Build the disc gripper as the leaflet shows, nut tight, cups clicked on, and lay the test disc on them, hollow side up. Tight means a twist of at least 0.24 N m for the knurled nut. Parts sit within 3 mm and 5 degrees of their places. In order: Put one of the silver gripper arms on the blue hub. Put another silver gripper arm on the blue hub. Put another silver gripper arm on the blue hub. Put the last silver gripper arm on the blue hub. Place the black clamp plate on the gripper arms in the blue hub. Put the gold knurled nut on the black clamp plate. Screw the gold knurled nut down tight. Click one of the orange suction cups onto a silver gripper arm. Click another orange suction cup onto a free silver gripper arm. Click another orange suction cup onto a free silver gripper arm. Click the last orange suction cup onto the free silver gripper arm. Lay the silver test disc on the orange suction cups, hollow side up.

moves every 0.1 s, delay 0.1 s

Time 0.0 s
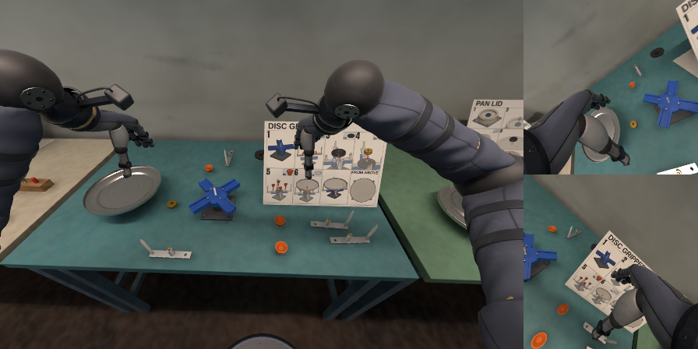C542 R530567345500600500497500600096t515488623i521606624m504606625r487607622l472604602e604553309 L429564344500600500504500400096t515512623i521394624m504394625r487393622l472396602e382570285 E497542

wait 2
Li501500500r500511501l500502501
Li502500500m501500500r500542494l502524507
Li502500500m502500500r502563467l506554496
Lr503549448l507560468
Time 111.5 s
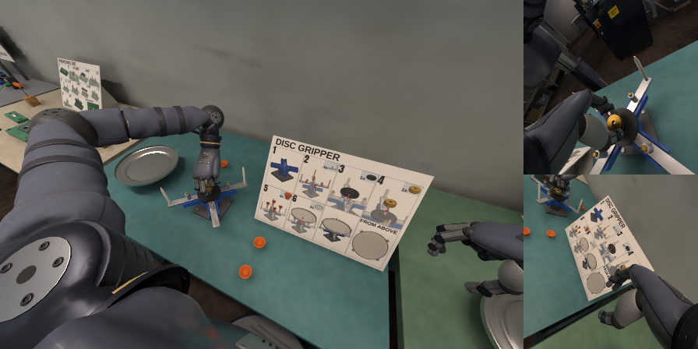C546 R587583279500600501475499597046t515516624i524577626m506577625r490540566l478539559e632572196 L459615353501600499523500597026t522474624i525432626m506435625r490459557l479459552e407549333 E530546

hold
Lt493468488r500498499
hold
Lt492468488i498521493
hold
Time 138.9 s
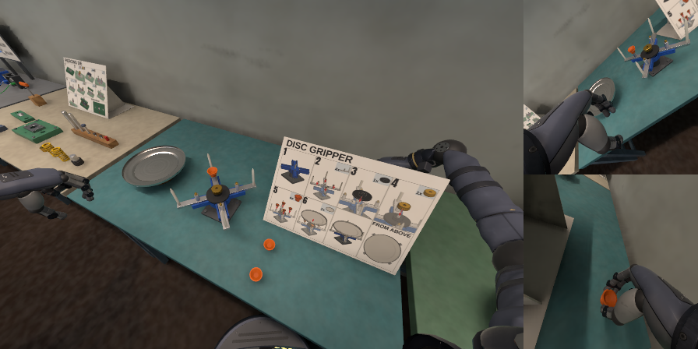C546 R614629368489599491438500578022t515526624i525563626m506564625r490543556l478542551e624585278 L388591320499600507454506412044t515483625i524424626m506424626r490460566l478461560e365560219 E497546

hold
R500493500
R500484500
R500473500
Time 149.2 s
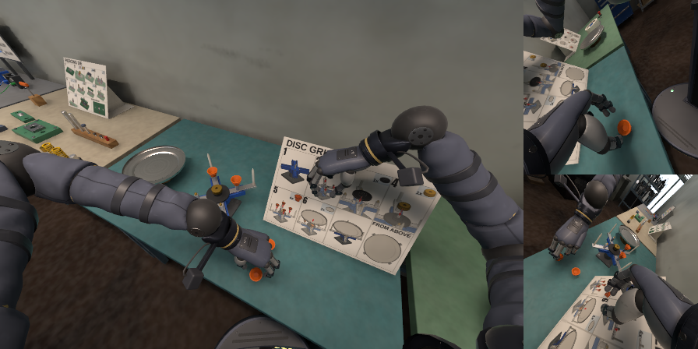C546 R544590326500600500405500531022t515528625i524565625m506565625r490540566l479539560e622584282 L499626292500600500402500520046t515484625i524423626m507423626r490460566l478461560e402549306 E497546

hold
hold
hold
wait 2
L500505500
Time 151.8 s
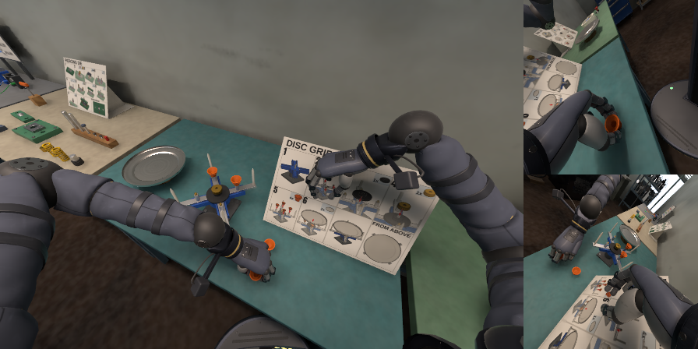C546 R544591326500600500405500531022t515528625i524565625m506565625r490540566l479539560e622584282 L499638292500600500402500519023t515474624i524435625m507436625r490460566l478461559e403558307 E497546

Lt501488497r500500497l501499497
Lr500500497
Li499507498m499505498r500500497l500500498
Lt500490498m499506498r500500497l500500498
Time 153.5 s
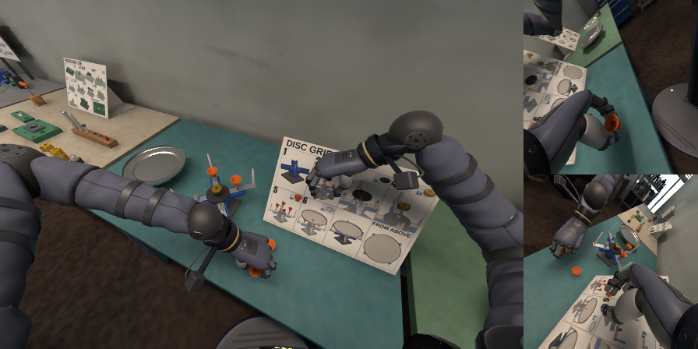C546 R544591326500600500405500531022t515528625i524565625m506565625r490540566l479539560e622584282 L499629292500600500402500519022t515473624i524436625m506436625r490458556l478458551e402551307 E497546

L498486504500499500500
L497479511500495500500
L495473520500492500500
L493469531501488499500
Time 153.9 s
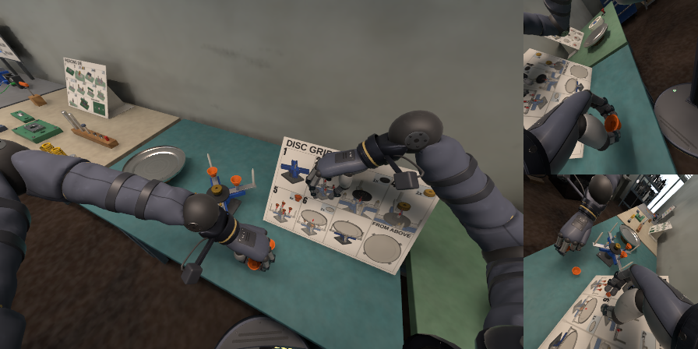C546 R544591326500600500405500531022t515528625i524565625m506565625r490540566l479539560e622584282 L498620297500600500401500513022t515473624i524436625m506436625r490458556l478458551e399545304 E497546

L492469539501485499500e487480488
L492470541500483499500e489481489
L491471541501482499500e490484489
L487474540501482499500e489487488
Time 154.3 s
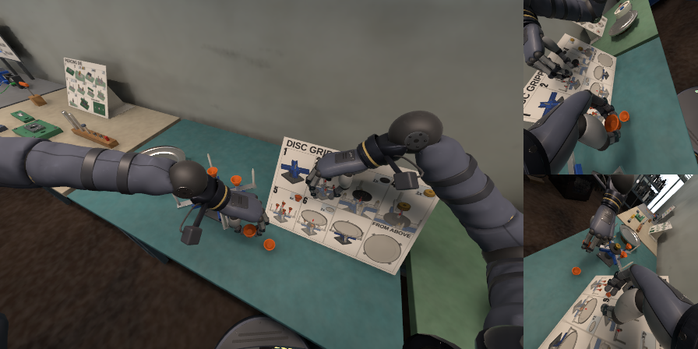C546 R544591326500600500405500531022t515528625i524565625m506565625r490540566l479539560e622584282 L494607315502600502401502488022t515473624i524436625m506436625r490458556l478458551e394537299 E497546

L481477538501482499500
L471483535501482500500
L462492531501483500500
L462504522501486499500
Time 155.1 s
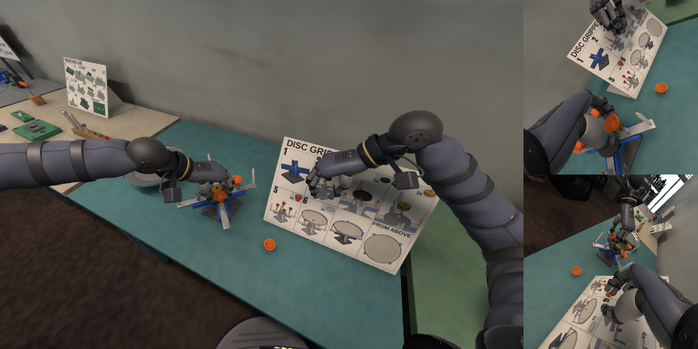C546 R544591326500600500405500531022t515528625i524565625m506565625r490540566l479539560e622584282 L473604335503600505412505452022t515473624i524436625m506436625r490458556l478458551e382538287 E497546

L500505500500499501500
hold
hold
Lm500504499r500499500
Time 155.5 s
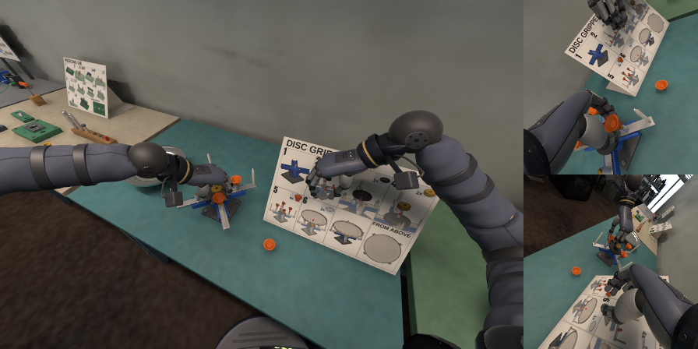C546 R544591326500600500405500531022t515528625i524565625m506565625r490540566l479539560e622584282 L472606335502600505413504451022t515473624i524436625m506436625r490458556l478458551e381539286 E497546

hold
L500500500
hold
hold
L499503500501500499500
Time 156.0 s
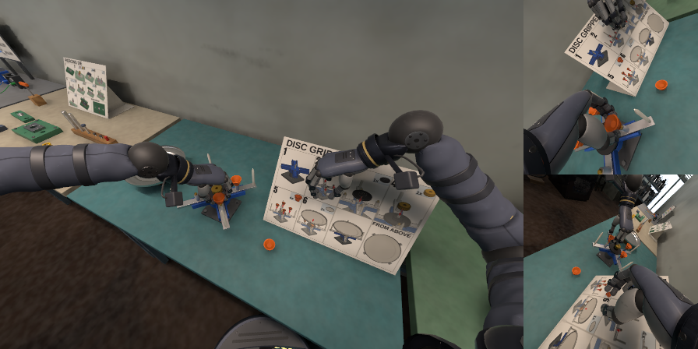C546 R544591326500600500405500531022t515528625i524565625m506565625r490540566l479539560e622584282 L472606335502600505413504451022t514473624i524436625m506436625r490457556l478458551e381539286 E497546

L499506500
L500507500
L500506500
L500505500
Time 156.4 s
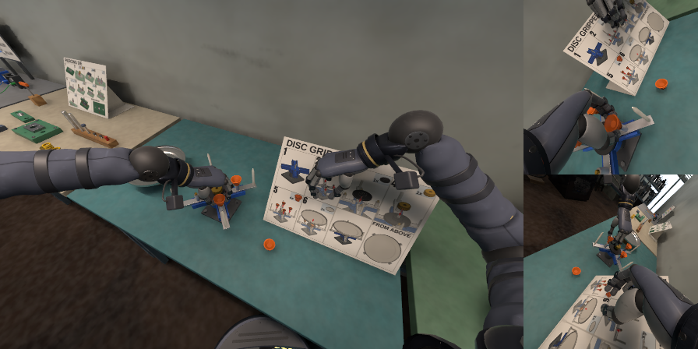C546 R544591326500600500405500531022t515528625i524565625m506565625r490540566l479539560e622584282 L472609335503600506413505451022t514473624i524436625m506436625r490457556l478458551e381540286 E497546

L500505500
L500505500
L500505500
hold
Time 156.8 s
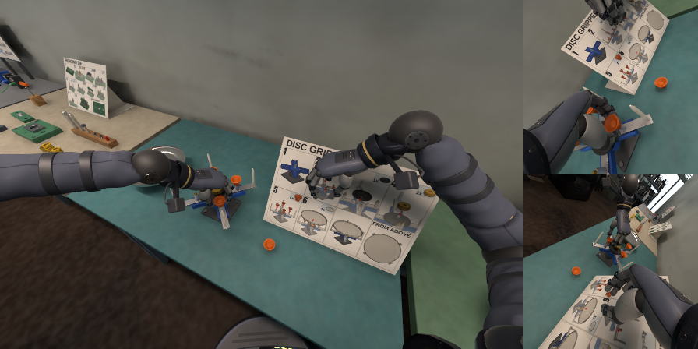C546 R544591326500600500405500531022t515528625i524565625m506565625r490540566l479539560e622584282 L472611335503600506413505451022t514473624i524436625m506436625r490457556l478458551e381541287 E497546

hold
L500501500
L500499500
L500498500
L500497500
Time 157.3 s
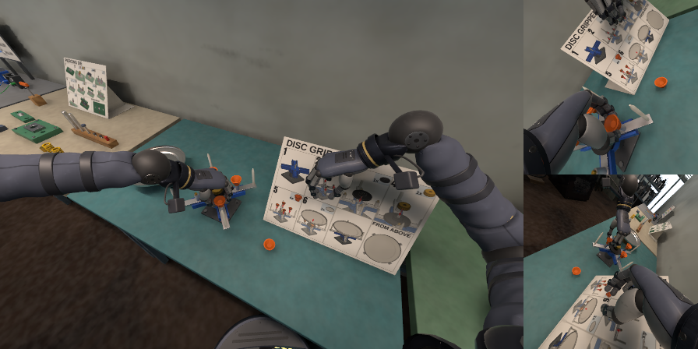C546 R544591326500600500405500531022t515528625i524565625m506565625r490540566l479539560e622584282 L472611335503600506413505451022t514473624i524436625m506436625r490457556l478458551e381541287 E497546

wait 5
L500499500
L500500500t501492498i500504499m500503499
Lt500497500i500501500m500501500
Lt500501500i500499500m500499500
Lt500502500i499498500m500498500
Lt500503500i500497500m500496500
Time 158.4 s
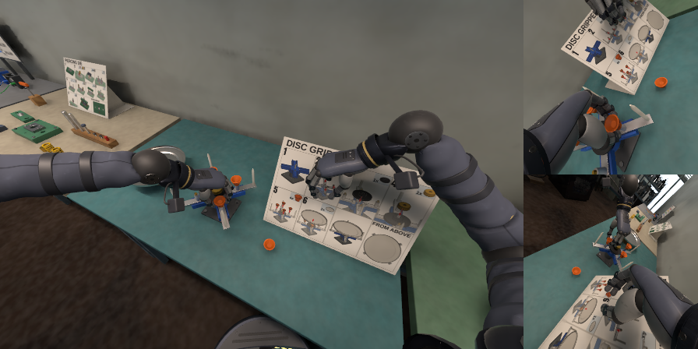C546 R544591326500600500405500531022t515528625i524565625m506565625r490540566l479539560e622584282 L472611335503600506413505451025t515475625i524434626m506435626r490457556l478458551e381541287 E497546

Lt500504500i500496500m500495500
L500500499t500509500i500490500m500490500r500502503l500502503
Lt500506500r500501503l500501503
Lr500502507l500501504
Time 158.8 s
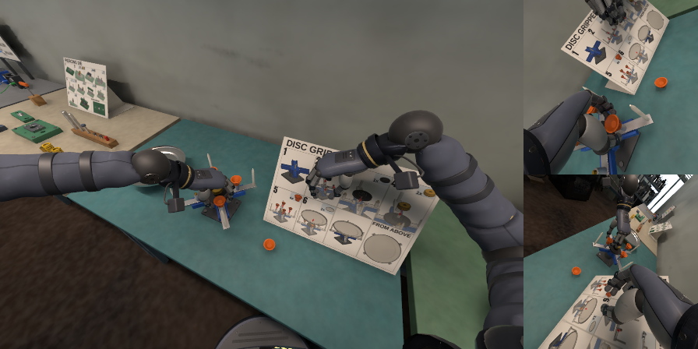C546 R544591326500600500405500531022t515528625i524565625m506565625r490540566l479539560e622584282 L472610335503600506413505451042t515482625i524425626m506425626r490458558l478459554e381541287 E497546

Lr500500504
Lr500500502l501502504
Lr500500502
L500499500l501501503
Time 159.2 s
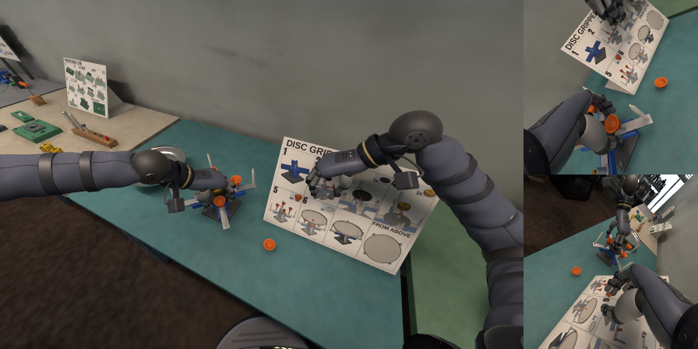C546 R544591326500600500405500531022t515528625i524565625m506565625r490540566l479539560e622584282 L472611335503600506413505451044t514483625i524424626m506424626r490459563l478461558e381541287 E497546

L500496500r500500502
L500492500r500500502
L500485500
L502478499r500501501
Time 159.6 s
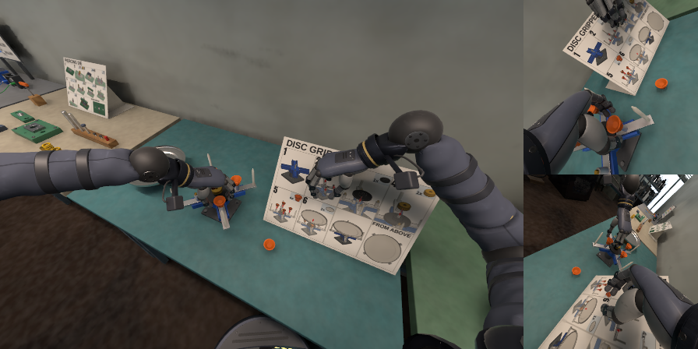C546 R544591326500600500405500531022t515528625i524565625m506565625r490540566l479539560e622584282 L472608335503600506413505451044t515483625i524424626m506424626r490459565l479461560e381540286 E497546

L514476498e506485505
L528479497t500501500i500499500m500499500e518482517
L541490491499501501500
L548503484498501501500
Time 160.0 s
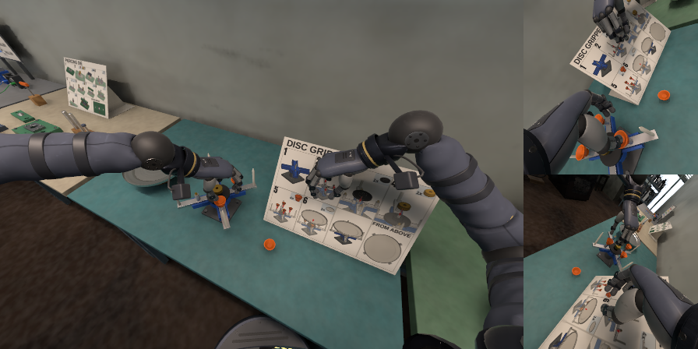C546 R544591326500600500405500531022t515528625i524565625m506565625r490540566l479539560e622584282 L480599334503600506413505451045t514483625i524423626m506423626r490460566l479461560e385535289 E497546

L547516478
L542524475498500500500
L535531473498500500500
L529535473498500501500
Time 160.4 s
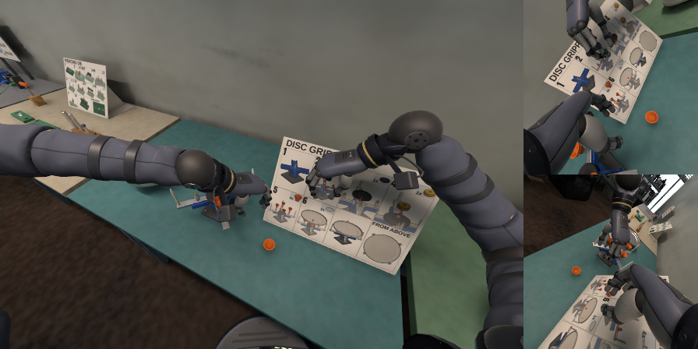C546 R544591326500600500405500531022t515528625i524565625m506565625r490540566l479539560e622584282 L501609322501600502412502452046t514484625i524423626m506423626r490460566l479461560e402538305 E497546

L523535477e524528518
L516532482e518528512
L509526488499501500500e511521507
L504518494
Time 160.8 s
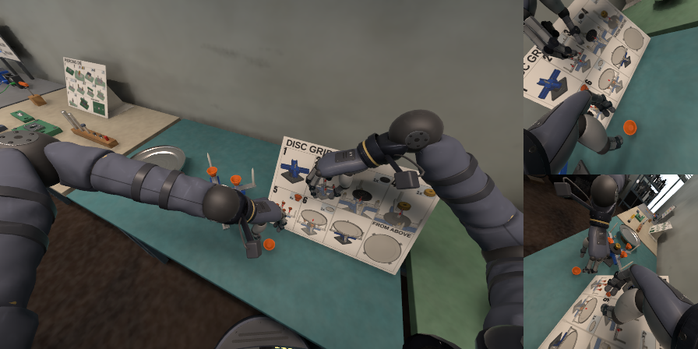C546 R544591326500600500405500531022t515528625i524565625m506565625r490540566l479539560e621585282 L508621314500600500412500452046t514484625i524423626m506423626r490460566l479461560e409548311 E497546

L501511498500500500500
L500505499
hold
L500500500
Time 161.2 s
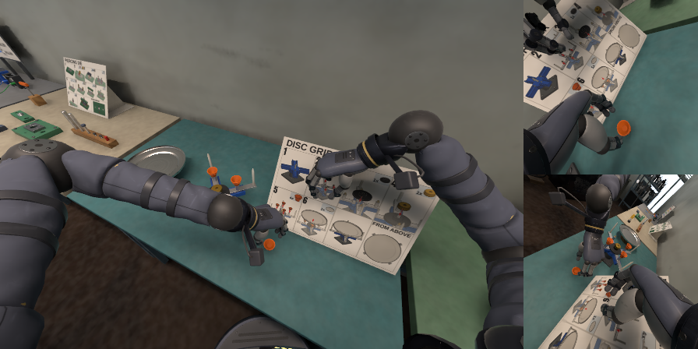C546 R544591326500600500405500531022t515528625i524565625m506565625r490540566l479539560e622584282 L509626313500600500412500453046t514484625i524423626m506423626r490460566l479461560e411552312 E497546

hold
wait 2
L500505500
L500512500
L499520500
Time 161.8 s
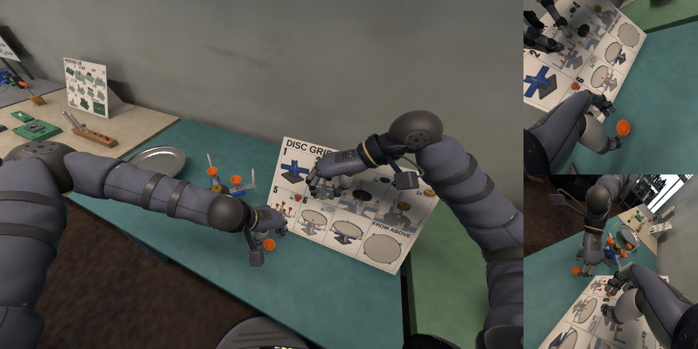C546 R544591326500600500405500531022t515528625i524565625m506565625r490540566l479539560e622584282 L509627313500600500412500453046t514484625i524423626m506423626r490460566l479461560e411553312 E497546

L499525500
L500522500
L500515499
L500508499
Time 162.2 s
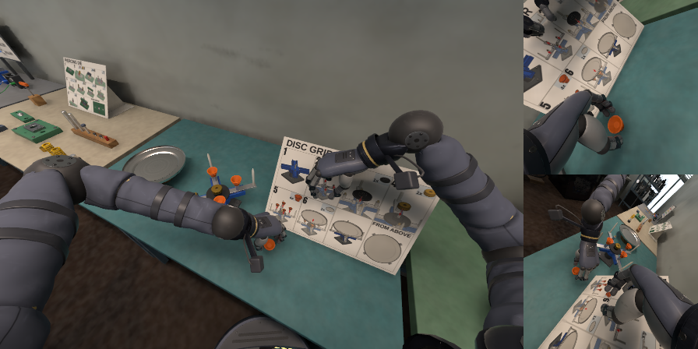C546 R544591326500600500405500531022t515528625i524565625m506565625r490540566l479539560e622584282 L509637313500600500412500453046t514484625i524423626m506423626r490460566l479461560e412562311 E497546

L500503500
L500501500
hold
Lt501494500i500505500m500506500
hold
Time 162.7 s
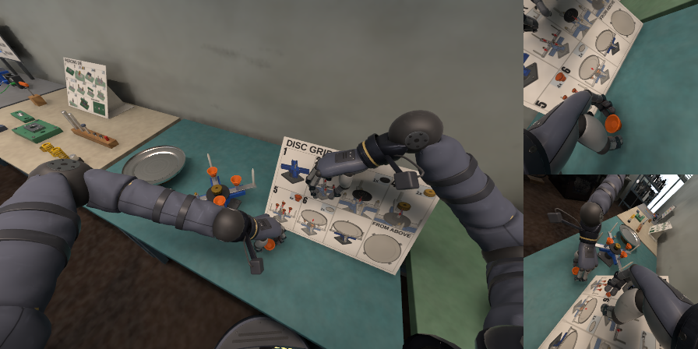C546 R544591326500600500405500531022t515528625i524565625m506565625r490540566l479539560e622584282 L509638313500600500412500453045t515483625i524423626m506423626r490460566l479461560e412563311 E497546

Li500506500m500506500
Lt500495500i500506500m500506500
Lt500496500i500506500m500506500
Lt500495500i500506500m500506500
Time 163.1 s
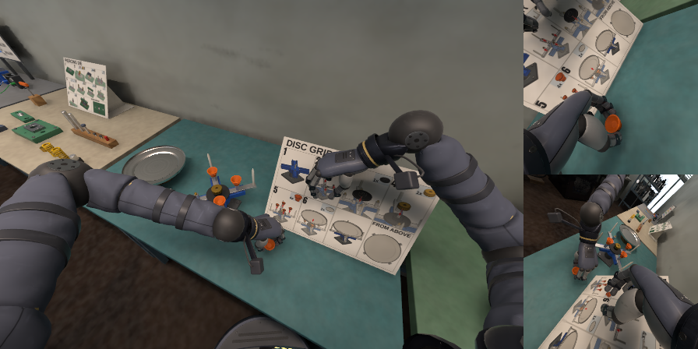C546 R544591326500600500405500531022t515528625i524565625m506565625r490540566l479539560e622584282 L509638313500600500412500453032t515477625i524430626m506431626r490460566l479461560e412563311 E497546

Lt500495500i500506500m500506500
Lt500499499i500502499m500501499
Lt500494498i500502499m500502498r500500499l500500499
Lt501489497i499504499m500504498r500500497l500500497
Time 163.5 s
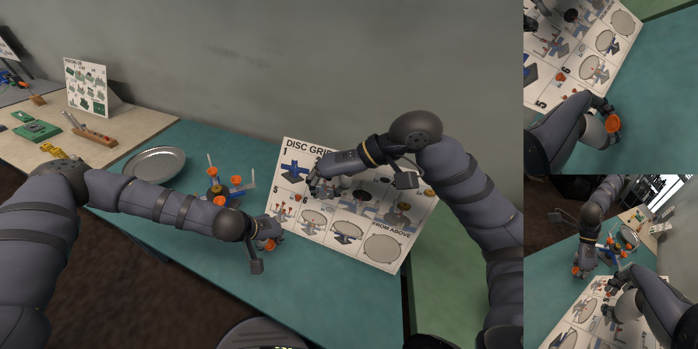C546 R544591326500600500405500531022t515528625i524565625m506565625r490540566l479539560e622584282 L509638313500600500412500453026t515476625i524435625m506435626r490460566l479461560e412562311 E497546

Lt501487497i499505499m500506498l501500497
Lt501489498i499506498r500500497
Lr500500497l501499497
hold
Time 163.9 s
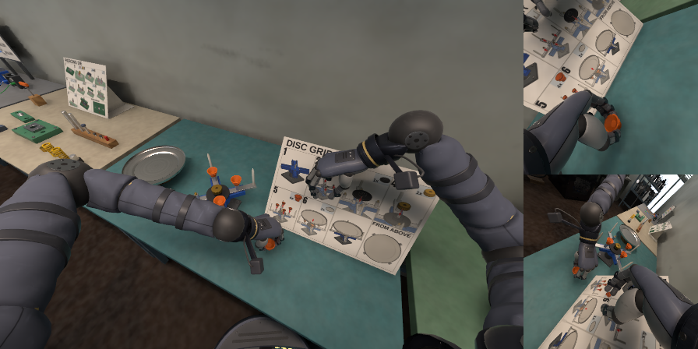C546 R544591326500600500405500531022t515528625i524565625m506565625r490540566l479539560e622584282 L509638313500600500412500453022t516473624i524435625m506436625r490460563l479461557e412562311 E497546

Li499505499r500500497l500500498
Lr500499497l500500498
hold
L500498500
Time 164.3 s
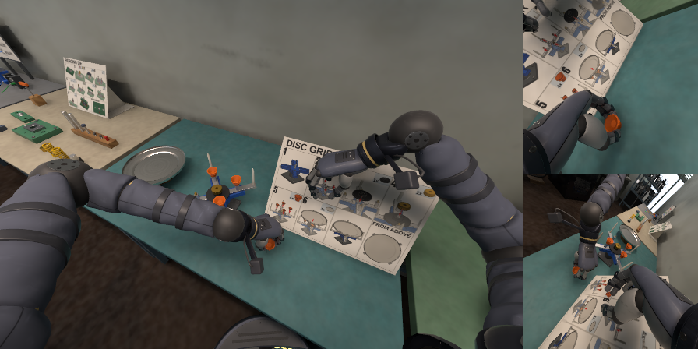C546 R544591326500600500405500531022t515528625i524565625m506565625r490540566l479539560e622584282 L509638313500600500412500453022t516473624i524435625m506436625r490460559l479460554e412562311 E497546

L500494500r500499498l500499498
L500489500
L500485500e499484502
L500481500r499499499l500499499
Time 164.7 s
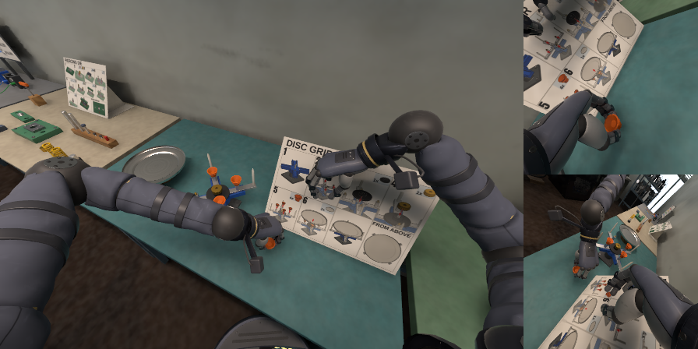C546 R544591326500600500405500531022t515528625i524565625m506565625r490540566l479539560e622584282 L509636313500600500412500453022t516473624i524435625m506436625r490459557l478459551e412561311 E497546

L500484499
L500490500
hold
R500500500 L500499500
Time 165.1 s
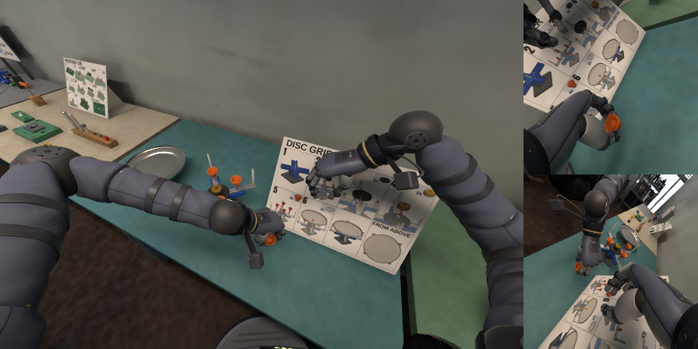C546 R544591326500600500405500531022t515528625i524565625m506565625r490540566l479539560e622584282 L509629313500600500412500453022t516473624i524435625m506436625r490458556l478458551e412555312 E497546

hold
hold
L499493500
L497485503
L493477508500499500500
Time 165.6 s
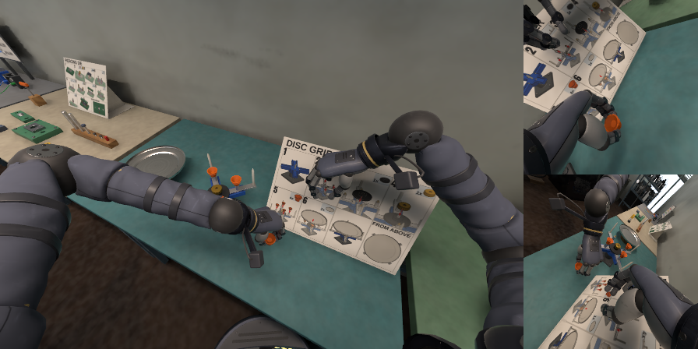C546 R544591326500600500405500531022t515528625i524565625m506565625r490540566l479539560e622584282 L509628313500600500412500453022t516473624i524435625m506436625r490458556l478458551e411554311 E497546

L488471514
L480467521501498500500
L472466526501497500500e475467481
L467468527501496499500e473470477
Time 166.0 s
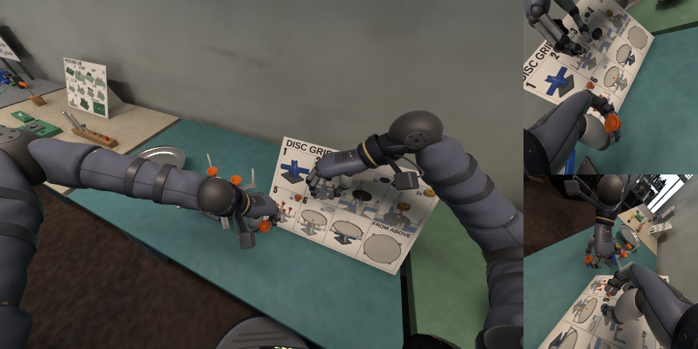C546 R544591326500600500405500531022t515528625i524565625m506565625r490540566l479539560e622585282 L502614321500600501413501450022t516473624i524435625m506436625r490458556l478458551e402539306 E497546

L463472527501496499500
L460477526501496500500
L457481525501495500500
L453486522501495500500
